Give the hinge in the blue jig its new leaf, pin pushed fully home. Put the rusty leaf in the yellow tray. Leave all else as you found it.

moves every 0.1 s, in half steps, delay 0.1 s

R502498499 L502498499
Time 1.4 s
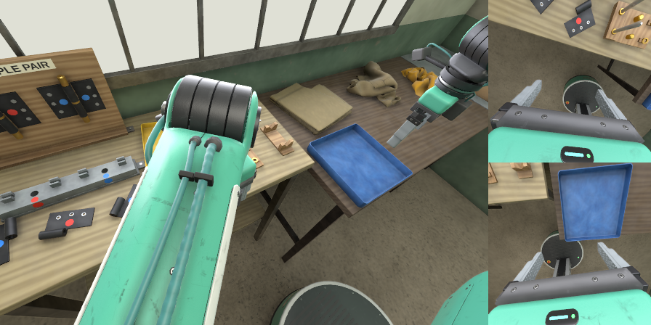C553 R608584343500600499580500560110e700544358 L499591291500600499581500559110e490550199

B503503500
B510509500
B519518500
B528526500
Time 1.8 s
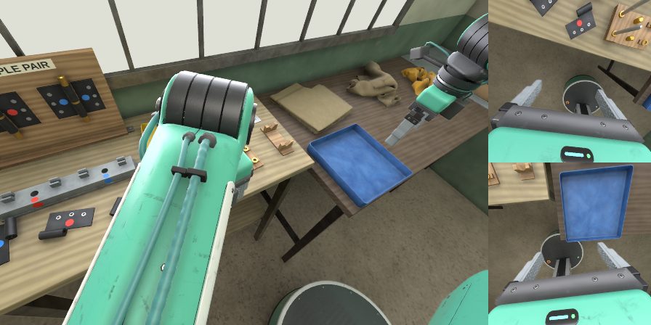C553 R606584344500600499580501560110e697544358 L497591292500600499581501559110e488550199

B536533500
B542538499
B545542499
B546543500
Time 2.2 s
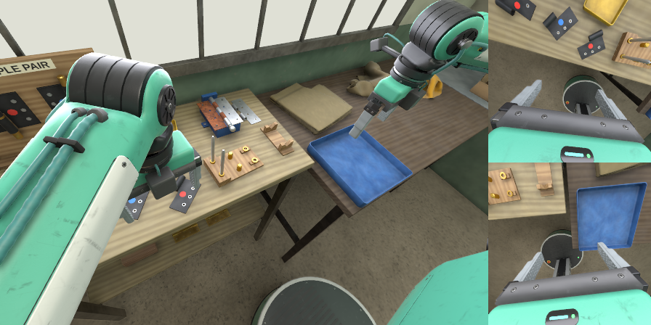C553 R580584349500600499580501559110e671544363 L471591297500600499581500559110e461550205

R502498496 B544541500
B541538500
B536533500
B529526500
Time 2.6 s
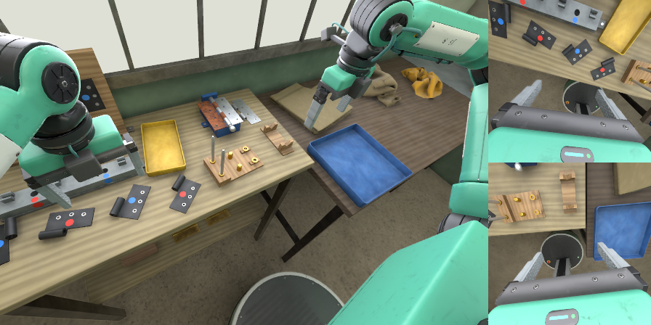C553 R555584353500600499580500559110e647544368 L446591301501600499581500559110e437550209

B520518500
B510510500
hold
hold
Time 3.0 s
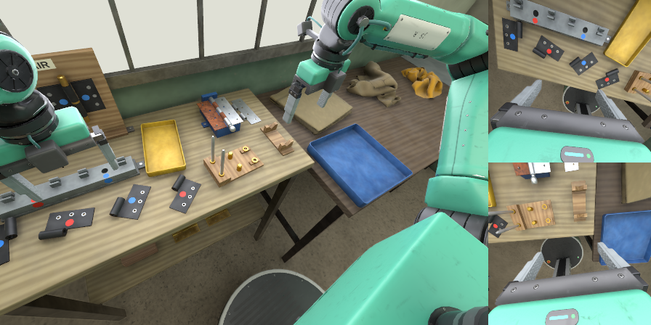C553 R548584355500600499580500559110e640544369 L439592303501600499581500559110e430550210

hold
hold
hold
hold
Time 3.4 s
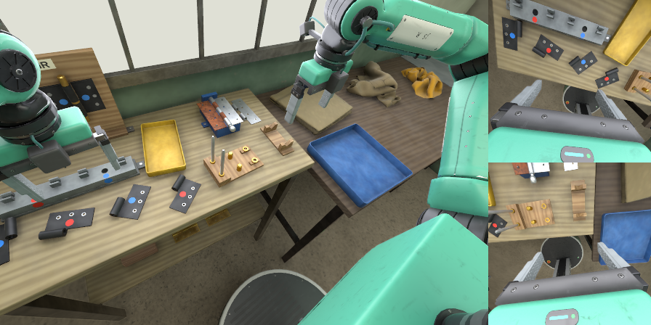C553 R548584355500600499580500559110e640544369 L439591303501600499581500559110e430550210

hold
hold
hold
R498500501500500500478
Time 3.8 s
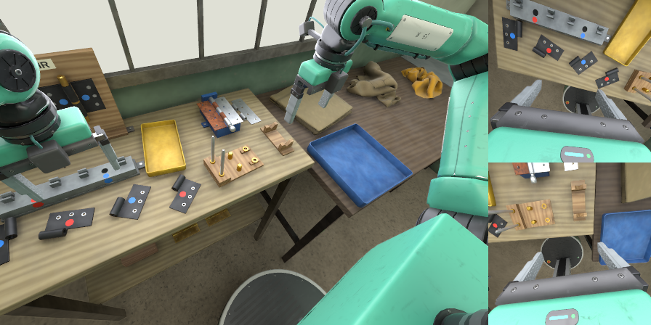C553 R548584355500600499580500559110e640544369 L440591303500600499581500559110e430550210

R484506509
R466512521500502500500
R443520535500504500500
R425524545500504500500e431502511
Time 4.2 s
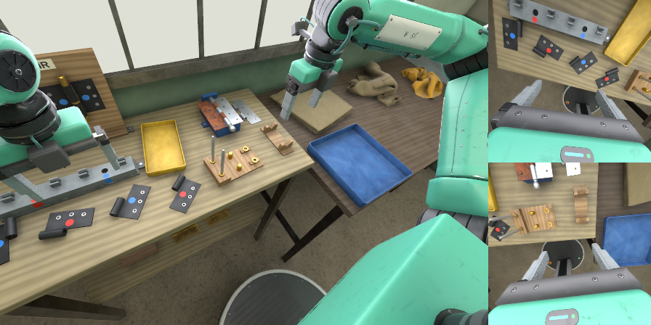C553 R543586358500600499581500559088e636544370 L440591303500600499581500559110e430550210

R419528550500506500500e424502509
R421528549501506502500e423508508
R421528549501504502500e421514506
R421528549501504502500
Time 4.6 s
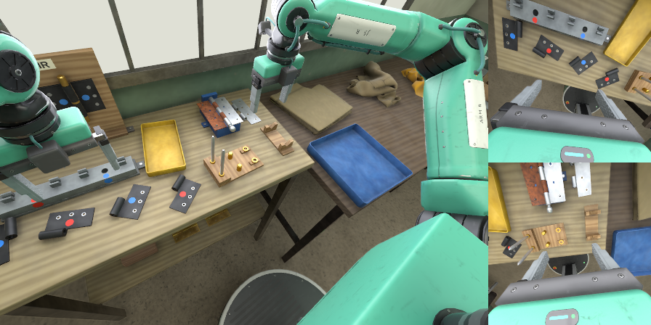C553 R523593370500600499583500555088e617546373 L439591303500600499581500559110e430550210

R424538546503506500500
R433552541
R447568534501504502500
R461578525e458536509
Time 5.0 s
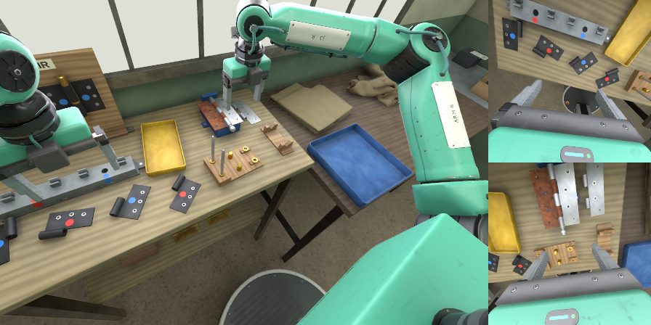C553 R509602378501600500585499553088e605550373 L439591303500600499581500559110e430550210

R480570514
R494552505
R500526500
hold
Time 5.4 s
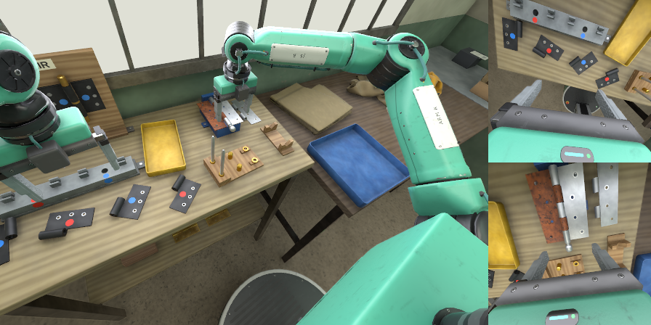C553 R505616381500600500585500552088e599556375 L439591303500600499581500559110e430550210

hold
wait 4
R504498499
hold
R504496499
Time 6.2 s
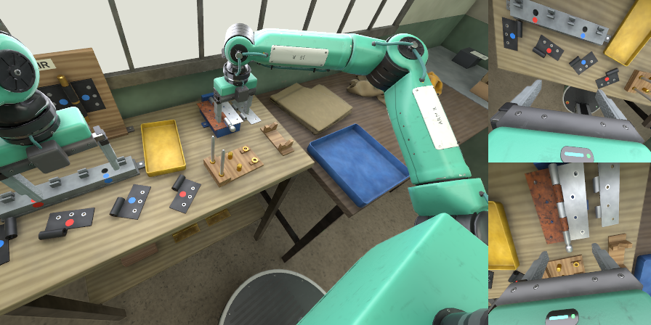C553 R505616381500600500585500552088e599557375 L439591303501600499581500559110e430550210

hold
hold
hold
R504520489500502500460
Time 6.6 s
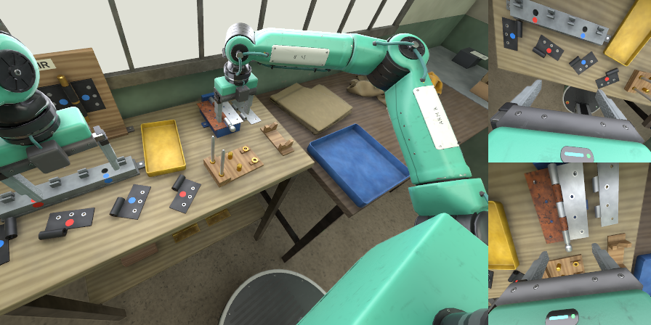C553 R505616381500600500585500552088e599556375 L439591303501600499581500559110e430550210

R507542481500502500460
R507552484500502500460
R504548489500500500476
R502534493
